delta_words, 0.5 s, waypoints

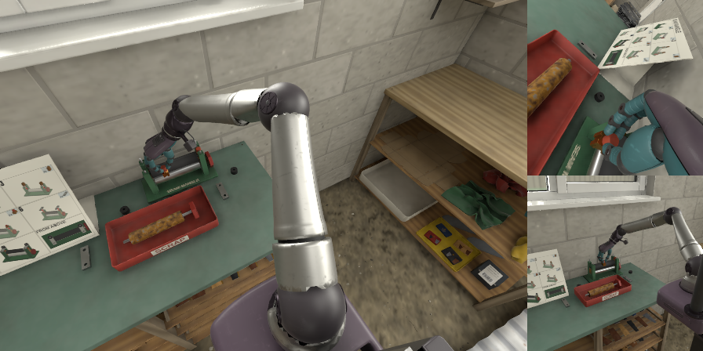R -334 639 553, -11 99 9, -89 -5 -46, 10, tips 15 35 124, 24 58 125, 6 61 125, -10 42 56, -22 42 51. Base. Camera 803, 0 78 63, 100 0 0

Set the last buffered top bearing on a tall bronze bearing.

R left 85 up 20 away 26 tipaway 0 close 10t500514495i499495498m500492497r500501500l501499501 B500500500
